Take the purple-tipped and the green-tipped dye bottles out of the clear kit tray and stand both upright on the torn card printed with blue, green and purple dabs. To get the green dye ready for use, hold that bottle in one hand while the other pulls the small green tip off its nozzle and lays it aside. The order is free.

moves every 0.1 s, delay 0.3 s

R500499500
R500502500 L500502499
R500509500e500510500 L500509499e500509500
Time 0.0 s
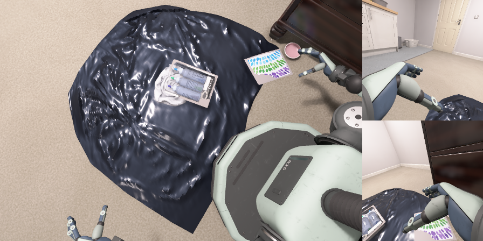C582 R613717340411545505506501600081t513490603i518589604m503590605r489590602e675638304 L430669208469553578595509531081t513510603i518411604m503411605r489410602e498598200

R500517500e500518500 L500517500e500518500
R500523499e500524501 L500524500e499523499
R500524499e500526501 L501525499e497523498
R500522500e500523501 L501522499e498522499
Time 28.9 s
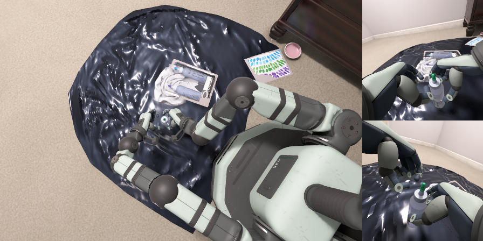C582 R478752287445582483470499595032t513508604i512570605m505536562r492534555e540659294 L471741286555583509517500401010t514477591i515444591m505463563r492466556e486664225

Rt500504500i501498500
Ri501495499
Rt501512498i502487498m500500498r500500498
Rt501520496i502480495m500500497
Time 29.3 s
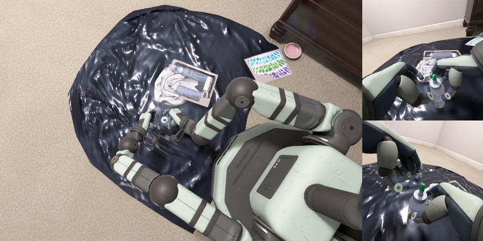C582 R478752287445582483470499595025t513513605i512565605m505536562r492534555e540659294 L471741286555583509517500401010t514477591i515444591m505463563r492466556e486664225

Rt501521495i502480495r500500497
Rt501522494i502478494m500500497
Rt502522495r500500498
Rm500500497r500500498
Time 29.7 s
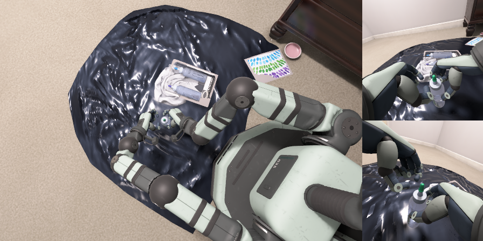C582 R478752287445582483470499595023t513514605i513563605m505537561r492534554e540660294 L471741286555583509517500401010t514477591i515444591m505463563r492466556e486664225

Rr500500498
L501499500
Rm500500498r500500498 L504498499
L508498498
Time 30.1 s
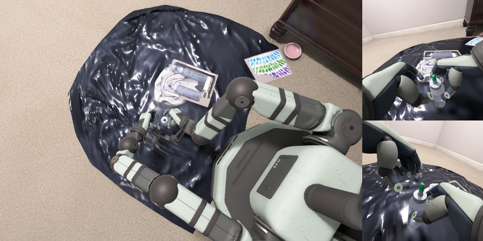C582 R478752287445582483470499595022t513514604i512563605m505537557r492534551e540660294 L471741286555583509517500401010t514477591i515444591m505463563r492466556e486664225

L511498499
Rm500501498r500501498 L513499500
L511499500
L508499500
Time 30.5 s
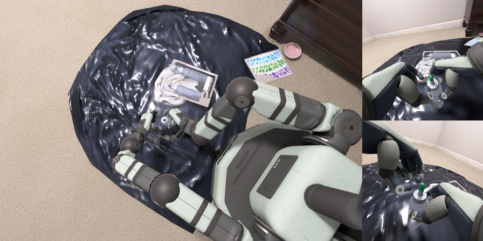C582 R478752287445582483470499595023t513514604i512563605m506537555r492534549e540660294 L474741285555583509517500401010t514477591i515444591m505463563r492466556e487662226

hold
Rt501522495r500501499
L501499500
hold
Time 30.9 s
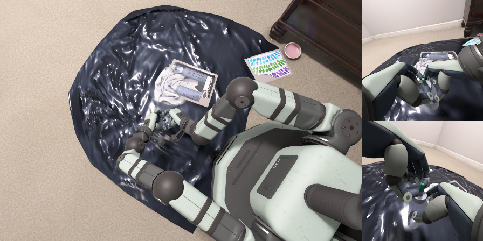C582 R478752287445582483470499595023t513514604i512563605m506538553r492535547e540660294 L477741285555583509517500401010t514477591i515444591m505463563r492466556e489659228

Lt500499500i500502500
Lt500495500i500505500
hold
Li500505500
Li500505500
Lt500499500i500505500
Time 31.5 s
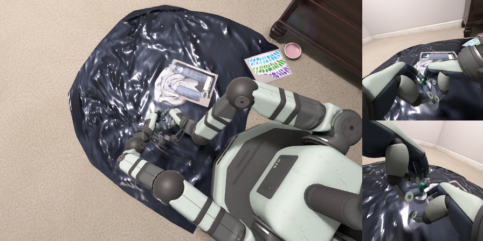C582 R478752287445582483470499595023t513514604i512563605m506538553r492536546e540660294 L478741285555583509517500401007t514475591i515447592m505463563r492466556e490658228

Lt500499500i500499500
Lt500497500
Lt500496500
R500499500 Lt500496500
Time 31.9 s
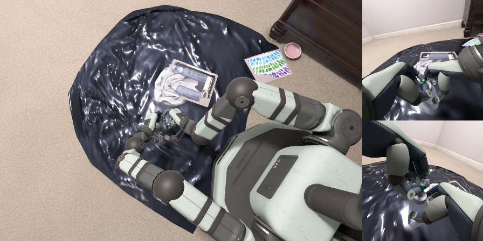C582 R478752287445582483470499595023t512514604i512562605m506538553r492536546e540660294 L478741286555583509517500401002t514472591i515452592m505463563r492466556e490658228

Lt500496500
Lt500499499i500503499m500500499r500500499
Lt501497497i501506497m500500497r500500498
Lt501497497i501506497r500500497
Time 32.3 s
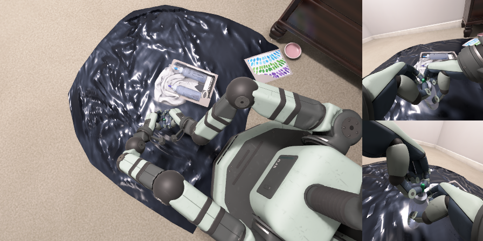C582 R478752287445582483470499595023t512514604i512562605m506538553r492536546e540660294 L478741285555583509517500401000t514468591i515449592m505463563r492466556e490658228

Lt501495497i501506497m500500497
Lm500500497r500500498
Lr500500498
Lm500500497r500500498
Lr500500498
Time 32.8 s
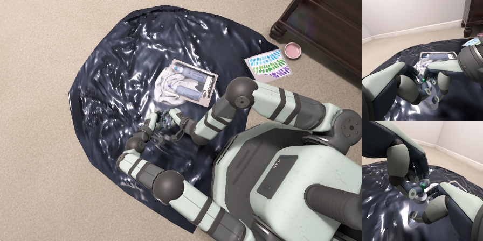C582 R478752287445582483470499595023t512514604i512562605m506538553r492536546e540659294 L478741285555583509517500401000t514469590i515450592m505463560r492466554e490658228

hold
L500498500m500500498r500500498
L500497500
L500495500
L500495500m500499498r500499498
L501495500t501494497
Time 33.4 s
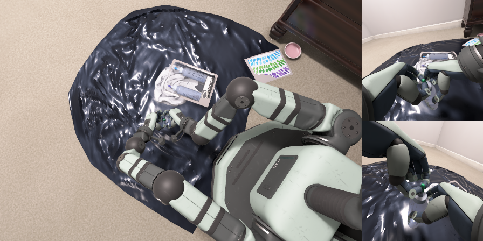C582 R478752287445582483470499595023t512514604i512562605m506538553r492536546e540659294 L478741285555583509517500401000t514469590i515450592m505463555r492466550e490658228

L501495500i501505498
L500495500t501496498i501504498r500499499
L500496500t501495498i501505498
Lt499502502i499499502m500501510r500501508
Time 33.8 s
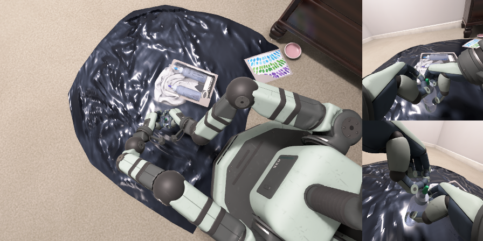C582 R478752287445582483470499595023t512514604i512562605m506538553r492536546e540659294 L478739285555583509517500401000t515464588i516454590m505462553r492465548e490657228

Lt499499502i500502502
Li500503501
Lt500497499i500502499m500500502r500500502
Li500502499m500500498r500500498
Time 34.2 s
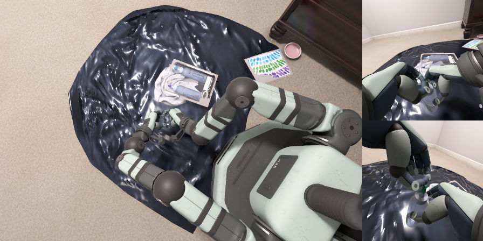C582 R478752287445582483470499595023t512514604i512562605m506538553r492536546e540660294 L478738286555583509517500401000t515465589i516455591m506464558r492466551e490656228

Lt501496497i501503498
Lt501496498m500500497
L500499500r500500499
Lt500501499i499499499m499500500
Lt500508501i499493501m500500502r500500502
Lt500512501i498489501m500500502r500500503
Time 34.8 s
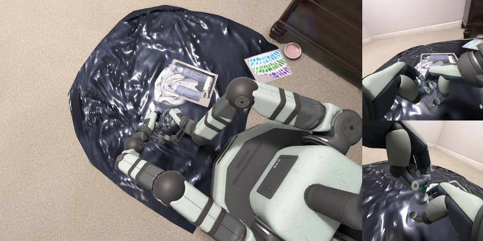C582 R478752287445582483470499595023t512514604i512562605m506538553r492536546e540660294 L478738286555583509517500401000t515464590i516456591m506463560r492466553e490656228

Lt500511501i499489501m500500502
Li499494500m500500502
hold
hold
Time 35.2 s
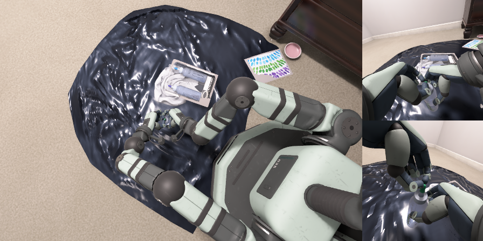C582 R478752287445582483470499595023t512514604i512562605m506538553r492536546e540659294 L477738286555583509517500401001t515471590i515450591m505464561r492466554e490656228

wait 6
L500503500
L500506500
L501507500
L501506500
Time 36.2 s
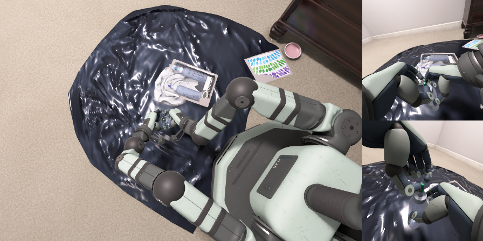C582 R478752287445582483470499595023t512514604i512562605m506538553r492536546e540659294 L477738286555583509517500401011t515477591i514444591m505464563r492466555e490656228

hold
hold
hold
L501501499
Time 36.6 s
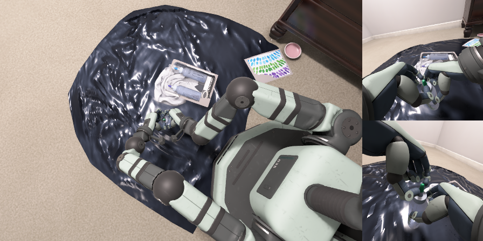C582 R478752287445582483470499595023t512514604i512562605m506538553r492536546e540659294 L478741286555583509517500401011t515477591i514444591m505464563r492466555e490658228

L501502499
hold
hold
hold
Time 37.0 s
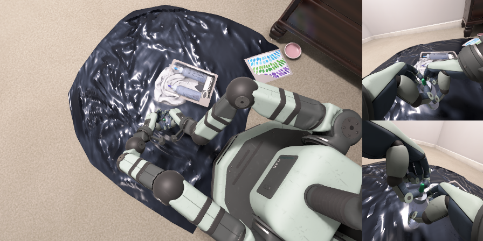C582 R478752287445582483470499595023t512514604i512562605m506538553r492536546e540659294 L478741285555583509517500401011t515477591i514444591m505464563r492466555e489659228

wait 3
Lt500496500i500503500
Lt500495500i501505500
hold
Li501505500
Li500505500
Lt500499500i500505500
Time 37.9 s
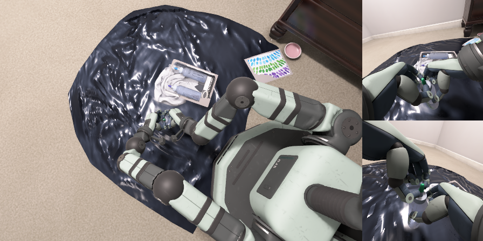C582 R478752287445582483470499595023t512514604i512562605m506538553r492536546e540659294 L478742285555583509517500401006t515474591i515447592m505464563r492466555e489659228

Lt500498500i500499500
Lt500497500
Lt500496500
Lt500496500
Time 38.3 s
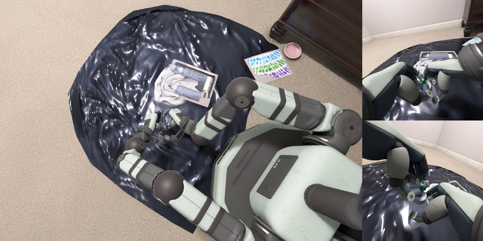C582 R478752287445582483470499595023t512514604i512562605m506538553r492536546e540660294 L478742286555583509517500401002t515472591i515451592m505464563r492466555e489659228

Lt500499499i500502499
Lt501495496i501507496m500500498r500500498
Lt501491494i502511494m500500497
Lt501489494i502511494r500500497
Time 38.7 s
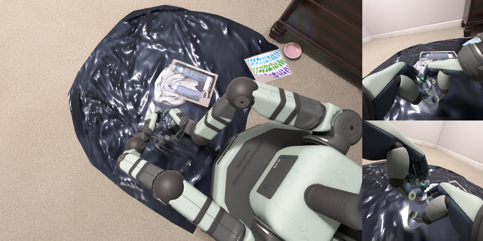C582 R478752287445582483470499595023t512514604i512562605m506538553r492536546e540660294 L478742285555583509517500401000t515469591i515449592m505464563r492466555e489659228

Lm500500497
Lm500500497r500500498
Lt502490494r500500498
Lm500500497r500500498
hold
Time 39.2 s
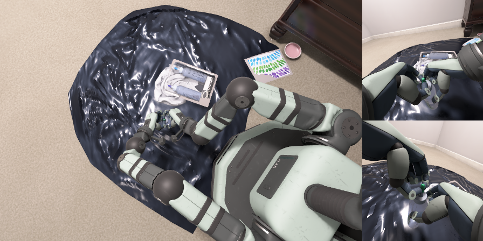C582 R478752287445582483470499595023t512514604i512562605m506538553r492536546e540659294 L478742285555583509517500401000t514468590i515451591m505463559r492466552e489659228

Lm500500497r500500498
L501497499
L501495499
L500494500m500499499r500499498
R501501500 L500494500
L500493500t502489494i502511494m500499499
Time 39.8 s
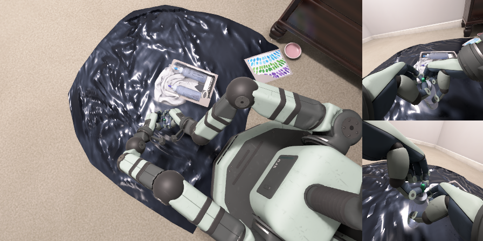C582 R478752287445582483470499595023t512514604i512562605m506538553r492536546e540659294 L478742285555583509517500401000t514468590i515451591m506463554r492466549e489659228

hold
L500498500r499499499
hold
R500499500
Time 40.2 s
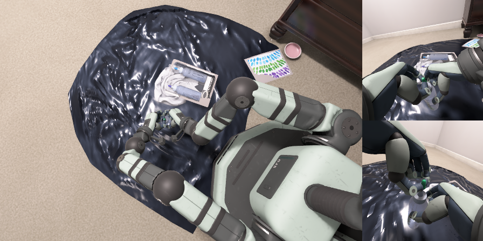C582 R478752287445582483470499595023t513514604i512562605m506538553r492536546e540660294 L478739285555583509517500401000t515467590i516452591m506462553r492465547e490657228

hold
L500498500t502491495i500509496
L500497500t502492495i499508496
L501494499t502493496
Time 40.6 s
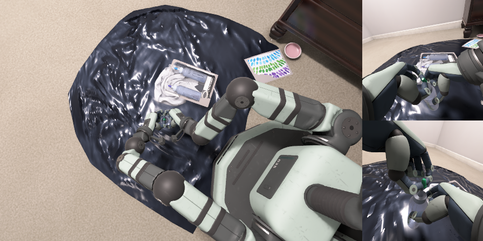C582 R478752287445582483470499595023t513514604i512562605m506538553r492536546e540660294 L478739285555583509517500401000t514467590i518452591m506462553r491464546e490657228

L501492499i500507497
L500490500t501495497i501505498
L500489500t500497498i500502499
L500490500t500498499i500502499m500500501r500500501
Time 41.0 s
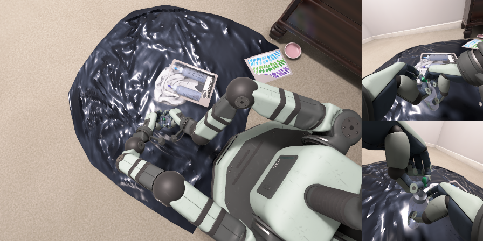C582 R478752287445582483470499595023t513514605i512562605m506538553r492536546e540660294 L478738285555583509517500401000t515468590i515452591m506462553r491464546e490656228

Lm500500502r501500502
Lr501501502
Lm500501502r500501502
hold
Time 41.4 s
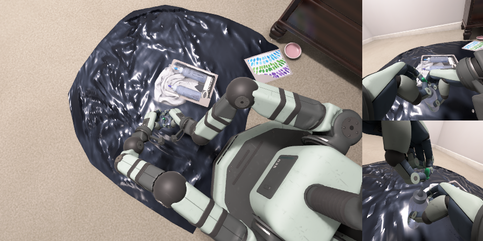C582 R478752287445582483470499595023t513514604i512562605m506538553r492536546e540660294 L477734285555583509517500401000t515468590i515451592m505462553r491464547e491653228

R501498500 L497499499
R501495500 L490499496
R502491501 L482502491500499501500
R505486502 L477508484499497502500
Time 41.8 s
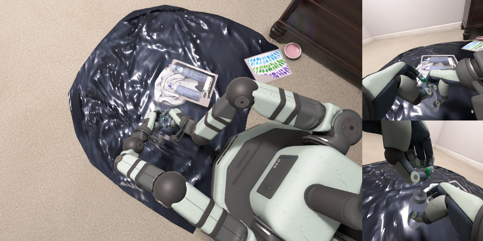C582 R478752287445582483470499595023t513514605i512562605m506538553r492536546e540660294 L478734285555583509517500401000t515468590i515451592m506463555r491465549e491652228

R509478504 L477515476499495504500
R514471508 L480522468499493505500
R520467513500501500500 L483528466498491506500
R525467519500504500500t501523494i504480495 L487533469497490507500
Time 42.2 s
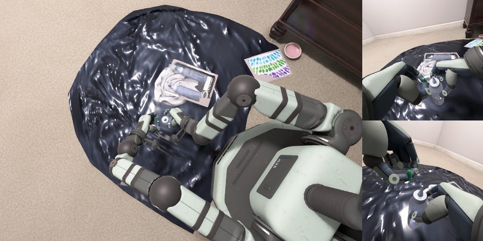C582 R479748287445582483470499595023t513514604i512562605m506538553r492536546e541657295 L471735281554584510519499402000t515468590i515451592m506463556r491465549e487656224

R527473526500508500500 L491537475497489508500
R528483532500512500500 L495542484497488508500
R528491536500516500500 L498543493497489508500
R528496539501518500500 L501541499497491507500
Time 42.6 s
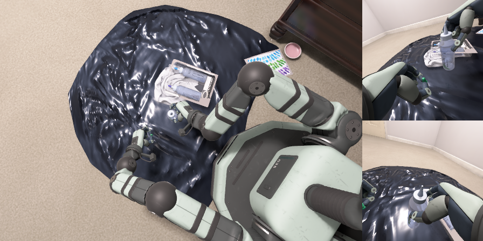C582 R487735293444582484472499596023t513514604i512562605m506538553r492536546e547644301 L463747268545588514531499405000t515468590i515451592m506463556r491465549e485658221

R530499540501519501500e504495503 L502535501498493505500
R533500538500519501500e502490495 L501527501499496503500t500497498i500503498
R537499535500520500500e502490495 L500519501500498502500t500497499i500503499
R540499533501520500500e502492496 L500513500t500498499
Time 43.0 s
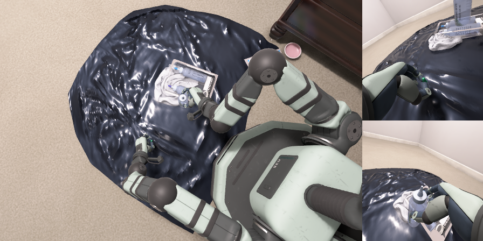C582 R499730308442582497494499600023t512515604i514563605m506538553r492536546e552639306 L461766264533593516546499411000t515468590i515451592m506463556r491465549e485666223

R543499532501520500500t503522495i501478495e503494498 L500508500
R544499530500519500500e505495502 L500505500
R546500527500519500500e503495500
R547501523501520500500e502498502
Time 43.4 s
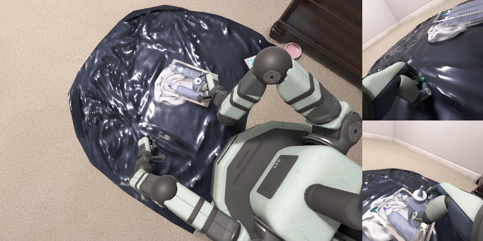C582 R515731325443581514523499597023t511515604i514563605m506538553r492536546e553635305 L461775264530594517549500413000t515468590i515451592m506463556r491465549e486673224

R549501520501520500500e504502508
R550501518500519500500
R551502516500519500500 L500499500
R551503513500520500500t504522494i503478494
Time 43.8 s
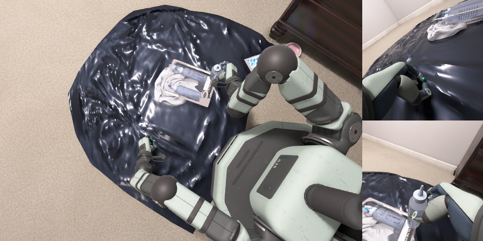C582 R532731336448581528546499589023t512515604i512563606m506538553r492536546e555633306 L461777264530594517549500413000t515469590i515452592m506463556r491465549e486674223

R551505510500520500500e503506508
R550506507501519500500e499507505
R550508504501519500500e501510510
R550509503500520501500
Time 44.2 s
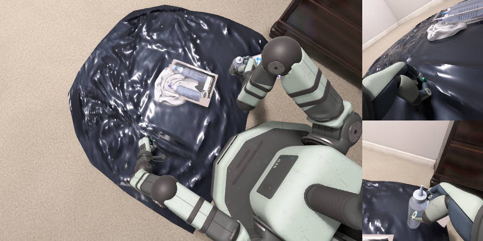C582 R554732344458581542570499571023t512515604i512563606m506538553r492536546e558634312 L461777264530594517549500413000t515469590i515452592m506463556r491465549e486674223

R549510504500520500500t500522495
R547510508500519500500
R545512512500519500500
R544512517500519500500
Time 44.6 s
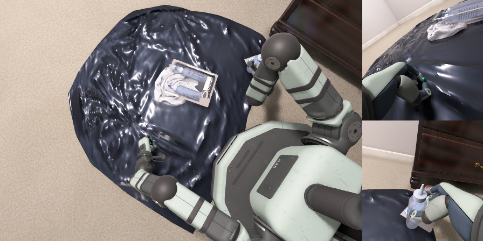C582 R579736348473580554589500545023t515515604i513563606m506538553r492536546e560638316 L461777264530594517549500413000t515469590i515452592m506463556r491465549e486675223

R542513519500519500500
R538512520501518501500
R532510517501515500500
R524507512500511500500
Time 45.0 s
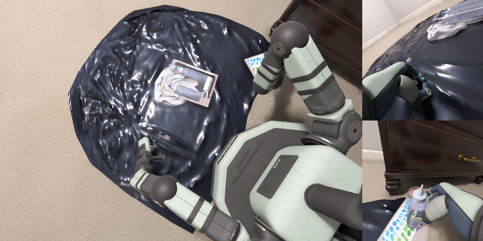C582 R600741353490580559598500517023t514515604i513563606m506538553r492536546e569643327 L461777264530594517549500413000t515469590i515452592m506463556r491465549e486675223

R514503507500506500500
R506500503
hold
hold
